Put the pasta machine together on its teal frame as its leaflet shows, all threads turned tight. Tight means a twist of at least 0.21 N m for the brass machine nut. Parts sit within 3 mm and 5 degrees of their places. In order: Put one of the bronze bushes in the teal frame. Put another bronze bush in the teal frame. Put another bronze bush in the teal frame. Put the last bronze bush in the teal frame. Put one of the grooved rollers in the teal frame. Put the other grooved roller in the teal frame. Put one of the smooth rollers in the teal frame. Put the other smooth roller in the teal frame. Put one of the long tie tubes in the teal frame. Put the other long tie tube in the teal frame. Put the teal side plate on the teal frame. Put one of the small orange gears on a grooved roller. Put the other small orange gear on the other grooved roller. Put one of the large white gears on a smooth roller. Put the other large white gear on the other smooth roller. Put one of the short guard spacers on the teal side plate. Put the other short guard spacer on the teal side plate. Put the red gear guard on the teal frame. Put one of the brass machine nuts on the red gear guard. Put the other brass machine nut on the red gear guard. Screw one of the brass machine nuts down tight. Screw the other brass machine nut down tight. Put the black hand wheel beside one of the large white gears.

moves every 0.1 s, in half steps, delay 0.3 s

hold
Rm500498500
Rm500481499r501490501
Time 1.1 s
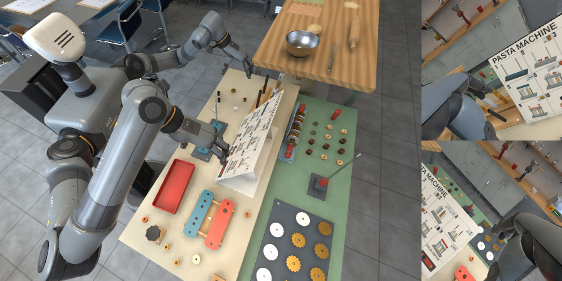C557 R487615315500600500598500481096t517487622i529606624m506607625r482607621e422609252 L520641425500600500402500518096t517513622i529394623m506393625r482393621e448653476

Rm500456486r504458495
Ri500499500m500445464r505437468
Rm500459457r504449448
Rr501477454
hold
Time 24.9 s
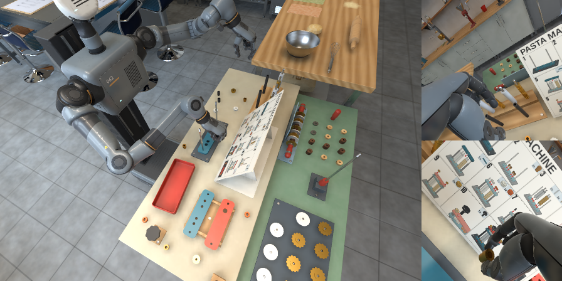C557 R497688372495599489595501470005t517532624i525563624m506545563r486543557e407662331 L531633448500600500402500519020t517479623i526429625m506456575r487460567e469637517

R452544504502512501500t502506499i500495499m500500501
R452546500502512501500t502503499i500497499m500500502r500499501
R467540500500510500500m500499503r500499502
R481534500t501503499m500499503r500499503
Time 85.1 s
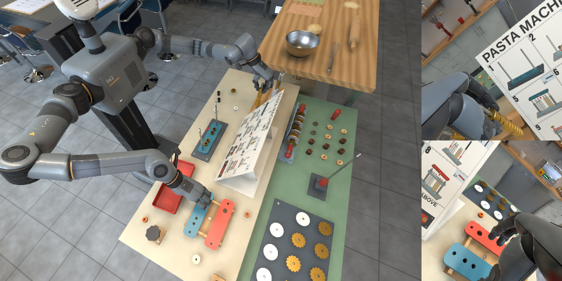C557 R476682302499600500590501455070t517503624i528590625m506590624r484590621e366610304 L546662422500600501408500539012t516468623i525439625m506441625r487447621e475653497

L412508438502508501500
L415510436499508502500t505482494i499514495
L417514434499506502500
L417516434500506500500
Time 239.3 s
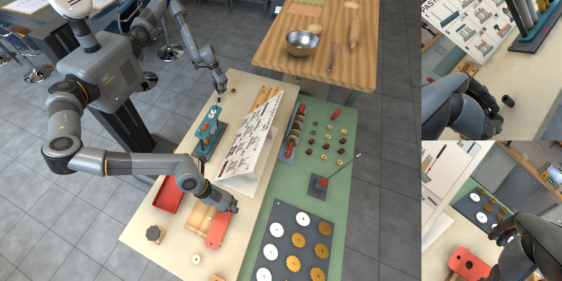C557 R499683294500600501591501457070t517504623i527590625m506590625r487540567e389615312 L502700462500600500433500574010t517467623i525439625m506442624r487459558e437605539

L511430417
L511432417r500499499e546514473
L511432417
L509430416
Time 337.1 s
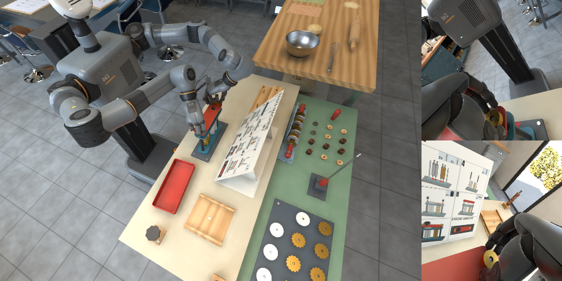C557 R479662366500600500525500403034t516520623i526570624m506571625r487541560e408604327 L497662405500600500600500499034t517478623i526429624m506428624r487459559e478620476

R501500503500466500500 L499500502500458500500
R499500502500452500500 L499500502500440500500
R497500501502440501500 L498500499500424500500r500500501e490490570
R497498501502430501500 L498500499500410500500
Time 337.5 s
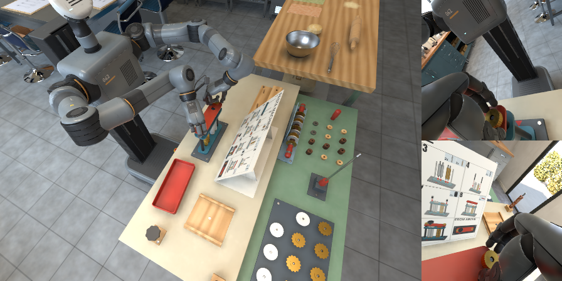C557 R479662367500600500535500406036t517520623i526573625m506573625r487540566e405600326 L497662405500600500599500512036t517480623i526427625m506427624r487460566e478620481

R497498501501424498500 L498498499497406501500
R499500502501424498500 L497498501497406501500
R499500502500424500500e444504466 L498500499499404502500e468470579
R498500499502426501500 L498500499497406501500
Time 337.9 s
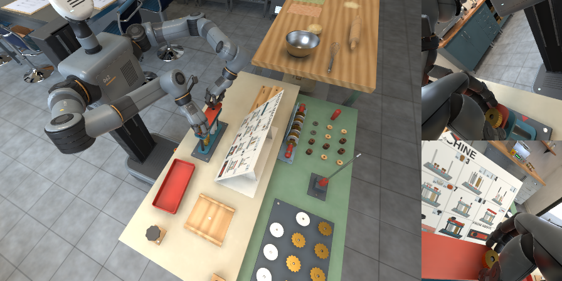C557 R479662367499600500574501433036t517520623i526573625m506573625r487540566e394602318 L497662405501600501575499566036t517480623i526427625m506427624r487460567e474618497

R498502499503428499500 L500498500498408499500
R498500499503430499500i500498500m500499500 L498500499498410499500i500502500
R498500499502432501500t500505500i499494500m500495500 L499500497498414499500t500495500i499506500m500505500
R500500500502430501500e483494496 L501500498498414499500i499506500
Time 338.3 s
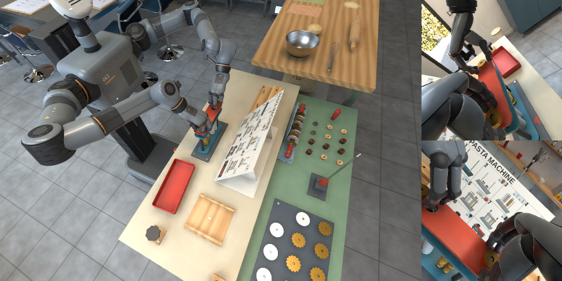C557 R478662367499600500599501485036t517520623i526573625m506573625r487540566e384604312 L497662405500600501513499599036t517480623i526427625m506427624r487460567e468612512

R500500500501432498500i499494500m500495500 L501500498498418499500i499507499m500505500
R500500500501440498500t500499500i499494500m500495500 L501500498498424499500t500496500i499507499m500505500
R501500498502450501500i499494500m500495500 L501500498498434499500i500501500m500505500
R500500500502462501500i500498499m500495500 L501500498500454500500t500496500m500500499e512498477
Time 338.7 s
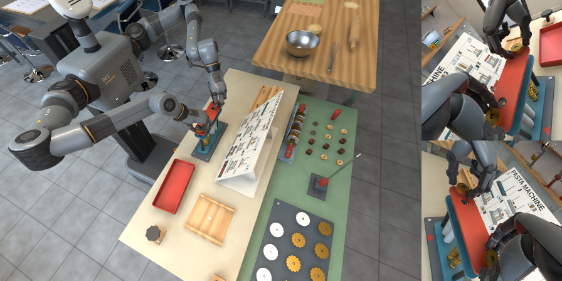C557 R478662367500600500593500537028t517524623i525568625m506569625r487540566e380603311 L497662405500600500450500586027t517476623i525433625m506431624r487460567e466610514

Rt500504500i500496499m500498499 L502500501500478500500t500497499i500502499m500502499
R498500499499504502500t501511498i499494498m500497498r500500498 L499500502501506498500t501490497i499507498m500503498r500500498
R498500499499526502500t502516497i499491498m500494497r500500497 L499500502501530498500t502484496i499509498m500507498r500500497
R500500500498544499500t502515496i499491497m500493497 L499500502500554500500t502488497i499508498m500505498
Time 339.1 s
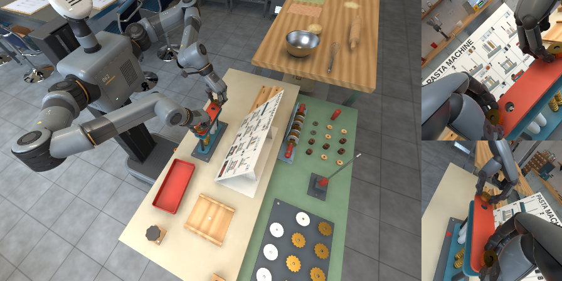C557 R478662367500600501576499565024t516523623i525563625m506564625r487540566e381605311 L497662404500600499419500558024t516475624i525434625m506434624r487460567e468610510

R500500500498556499500t502511498i499493498m500494498r500500497 L497500501500570500500t501488497i499509498r500500497
R501500498500564500500t504513497i499493497m500494497r500500497 L497500501500578500500t499487497i499510497m500505498r500500497
R501500498500568500500t505515496i499492497m500492497e507492504 L497500501500584500500t498485496i499512497m500507498r500500497
R499498497500570500500t506517496i499491497r500500497 L498500499500586500500r500500497
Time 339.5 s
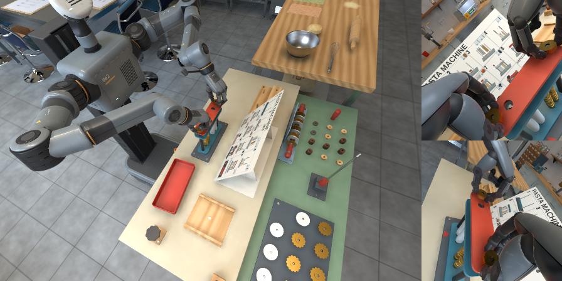C557 R478662367500600500589500546021t514526623i525562625m506564624r487540564e380603311 L497662405501600500438500579021t519472623i525434625m506436624r487460564e466610514

R501498498500570500500 L498500499500588500500r500500497
R501500503500572500500t507516496i499489497r500501497 L499498502500590500500t497485496i499510497
R502500504500576500500t509516496e550492523 L502500504502594501500t495485495i499509497r500499498e531524444
R502500504498576499500 L505500503502596501500
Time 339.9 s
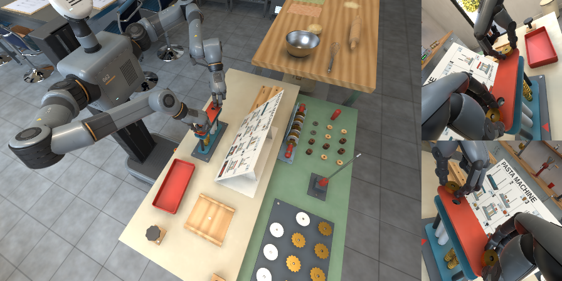C557 R478662367499600501600501497020t513526623i525563625m506563624r487540560e383602312 L497662405501600500496500600019t520472623i525436625m506436624r487460560e467611512

R502500501497578501500i499490497r500501499 L506500502500598500500t492487495m500509496r500499499
R501500498499578502500e560490539 L508498498500596500500e529518411
R499502494502576501500t503512497i499494498m500492497 L509498494501594498500t495494498i500503499m500508497r500499499
R495502492501570503500t498501500i500500499m500497499 L504498493503586499500t498498500i500501500m500504499r500500499
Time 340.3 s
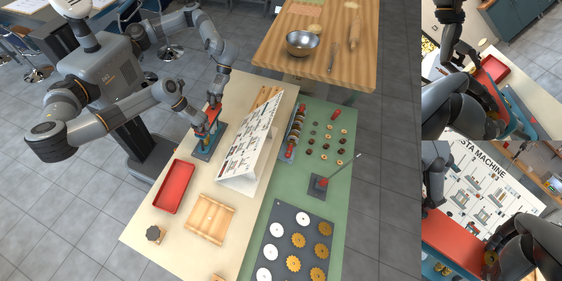C557 R479662368501600501583500445020t516526623i525561624m506566625r487541558e395601318 L496662406500600500562500579015t523468622i525439624m506434625r487459558e474617498

R493500493499560502500t497496501i500504501m500500499r500499501 L503498492501574498500t501501500i500499500m500501500r500501500
R491500492499544502500t498496500i500505501m500501500e526496526 L503498492502556497500t500503501m500499500r500501501e505496444
R493502496501530503500t499497500i500503501 L500498493504536498500i500499500
Rt499497500i500502500m500502500 L499498494503518499500t497503501i500499500m500498500
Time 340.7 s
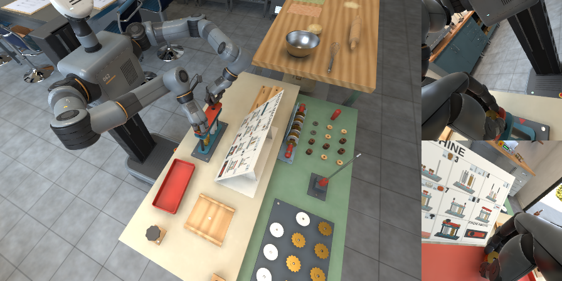C557 R480662368501600501543500410019t518528623i525560624m506567625r487542557e406601326 L497662406499600499597501523015t524467622i525439624m506433625r487458557e477620481

Rt499495500i501507500m500505500r500500501 Lt496505500i501493500m500495500r500500502
R501500503500500500500t500494500i501511499m500505500r500499504 L500500500t493508500i501491500m500495500r500501505
Rt500496500i501508500r500499506 L499500502501500498500t492509500i501491500r500501506
Rt501500500r500499506 Lt494506500i500496500r500500506
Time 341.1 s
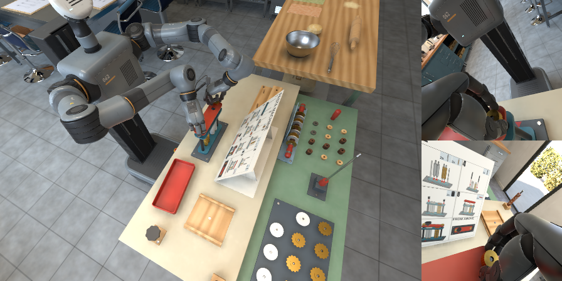C557 R479662366500600501525501403027t517523623i525565625m506569625r487541558e408600328 L497662405500600499600500500022t525472623i525435624m506431625r487459558e478619476

R501500503r500500504 Lt498501500r500500504
Rt500502500i500499500r500500503 Li500501500
hold
R498500499500494500500 L500498500500492500500r500500501
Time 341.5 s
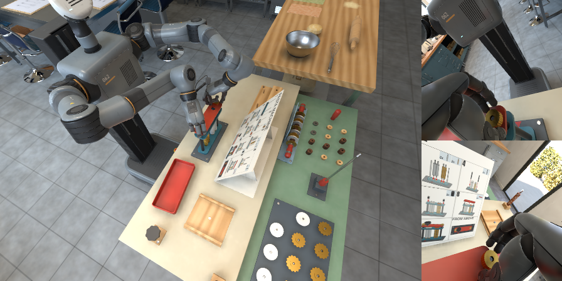C557 R479662367500600501525501403038t517519623i526574625m506573625r487540564e408601328 L497662405500600500600500500038t517481623i526426624m506427625r487460565e478619476

R498500499500480500500 L500498500500480500500
R498500499500462500500 L498498499500462500500
R497500501500442500500 L498498499500442500500
R497498501500424500500e445498457 L497498501500424500500e491492573
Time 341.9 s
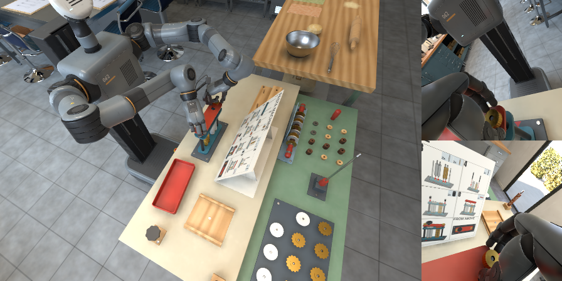C557 R479663367500600501529501404036t517520623i526573625m506573625r487540567e407601327 L497662405500600500600500504036t517480623i526427624m506427625r487460566e478619478

R499498502502410501500 L497498501497410501500
R497500501502402501500t500504500i500495500m500494500 L497500501497402501500t500496501i500504501m500506500e477480590
R497500501501400498500e424506460 L500500500499400502500
R497500501503406499500t500504500i500499500m500494500 L500498500497406501500t500496500i500505500m500506500
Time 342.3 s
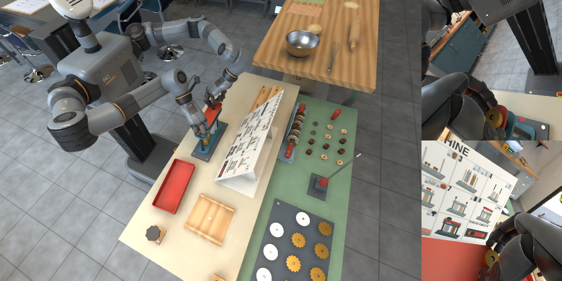C557 R479662367499600500571501429036t517520623i526573625m506573625r487540567e396601319 L497662405501600501586499550036t517480623i526427624m506427625r487460567e476618493

R497500501503416499500t500504500i500502500m500494500 L498500499498416499500t500495500i499507500m500506500
R500498500501432498500m500494500 L498502499497432501500t500495500i499507500m500501500
R501498498501452498500t500499500i500499500m500499499 L500500500497454501500i500504499
R502500501t500506499i500495499m500497498r500500499 Lt501494498i500503498m500504498r500500499
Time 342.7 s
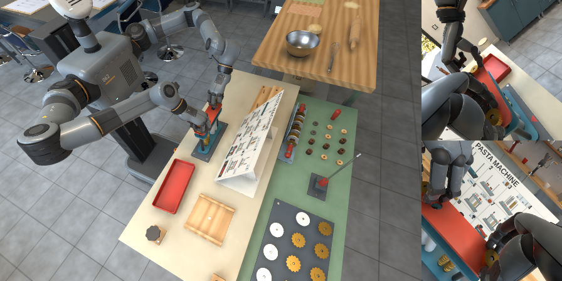C557 R478662367499600500600501494027t517524623i526570625m506567625r487540567e382602312 L497662405501600501531499595027t517476624i525432625m506433625r487460567e469612509

R501500503502510501500t501513497i499492499m500495497r500500497 L502500501500508500500t502487496i500505498m500508497r500500497
R500500500502538501500 L502500501500536500500i499506498
R502500501500558500500t502513497i500495499m500493498r500500497e521494509 L502500501501558498500t501487497i499507499r500500497
R503500502500576500500t503515496m500493497r500500497 L499498502501576498500t500488497i499508498r500500497
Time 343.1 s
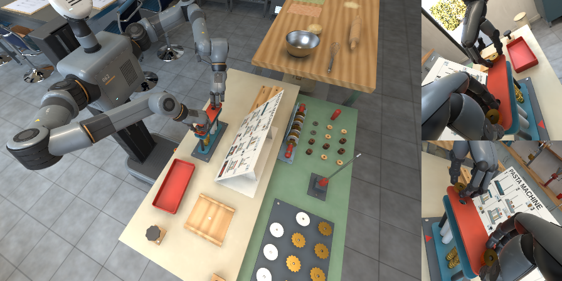C557 R478662367500600500598500521024t517525623i525568624m506564624r487540566e380603311 L497662405500600500505500600023t516474624i525435625m506434625r487460566e468611511

R503498502500590500500i500495498m500493497r500500497 L498498503500590500500r500500497e530524436
R502498504498600499500t506516496r500500497 L498500503500600500500t499488497r500500497
R504498505498604499500t508516496m500494498r500500497e583490549 L501500503500602500500t498486496i499508498m500507498r500500497e527516408
R506498506498596499500t505508499i500497500m500498500r500500499 L504500500502594501500t498493498i500503499m500503499r500500499
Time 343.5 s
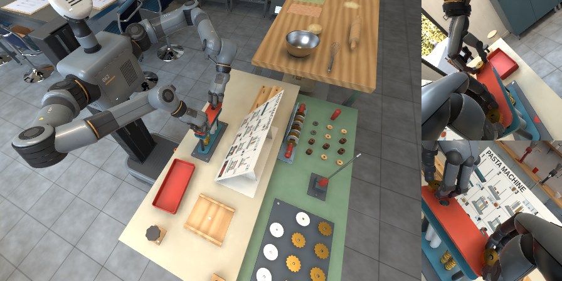C557 R478663366499600501597501474021t513527623i525565624m506564624r487540562e387602314 L497662405501600500550499587021t519472623i525435625m506436624r487460562e473616501

R506498502498586499500t499499500i500499500m500500501r500500502 L506500499503584499500t498501500i500499500m500500499r500500502
R506498502498568499500t499498500i500501500m500500499e553496544 L504500498501566498500t497503500i500496500m500500499
R504500500497550501500t500499500i500502500m500500499 L503500495501548498500t497504501i500495501m500499500
R498500499497530501500t500498500i500503500m500500499 L500500496501530498500t498503500i500496501m500499500
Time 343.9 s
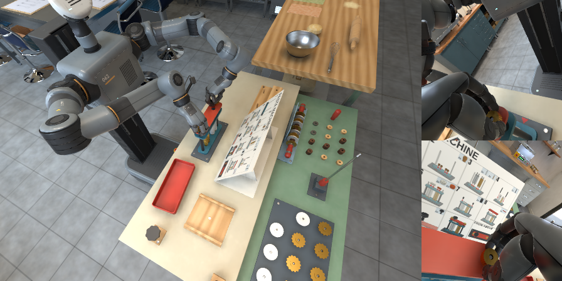C557 R478662367500600502555501416021t512527623i525566624m506565625r487540559e403601324 L496662406500600499595500531018t522471623i525439624m506434625r487460560e477619483

R497498501498514499500t500498500i500504500m500501499 L499498497501512498500t499503500i500497500m500498500
R497498501t502495500i500505501m500506500r500500502 Lt499506500i501494500m500494500r500500502
Rt504497500m500507500r500500503 L499500502t499504500r500500503
Rr500500504 Lt498502500r500500504
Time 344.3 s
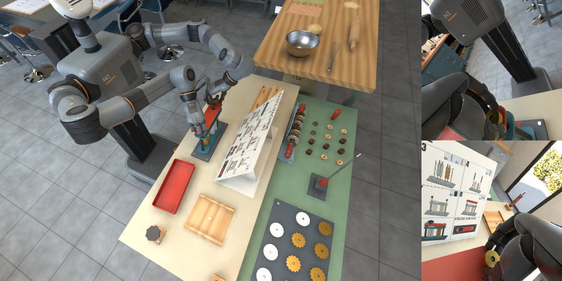C557 R479663367500600501526501403027t512524623i525568624m506567624r487540562e408600328 L497662405500600499600500500026t519475623i525433625m506433625r487460562e478619476

R501500498500494500500t503500500i500501500m500502500 L500502500500492500500i500498500
R501500498500482500500i500501500r500500502 L499502502500480500500e500494519
R502500501500468500500 L498502503500462500500r500500501
R500498504500452500500 L499500502500442500500
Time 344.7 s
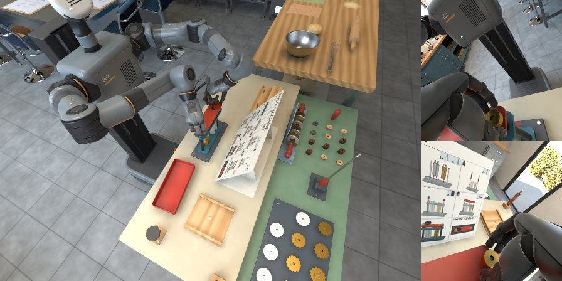C557 R479662367500600500526500403035t515521623i526572625m506574624r487540565e408600328 L497662405500600500600500500036t518480623i526428625m506427625r487460565e478619477

R498498503500436500500 L499498502500424500500
R497500501502426501500e442500457 L500498500500410500500e483486585
R498500499502420501500 L498500499497402501500
R497498501500416500500 L498498499497400501500
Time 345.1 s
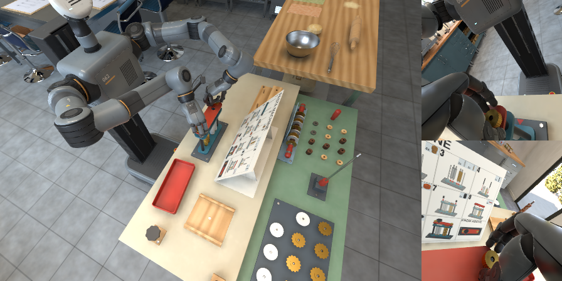C557 R479662367500600500553500415036t516521623i526573625m506574624r487540566e401601322 L497663405501600500594499535036t517479623i526427625m506427625r487460567e477619488

R497498501501416498500 L498498499497400501500e465468580
R498500499503416499500 L498500499497400501500
R498500499503418499500e452498483 L498500499498402499500
R498498499501424498500 L499498497498408499500
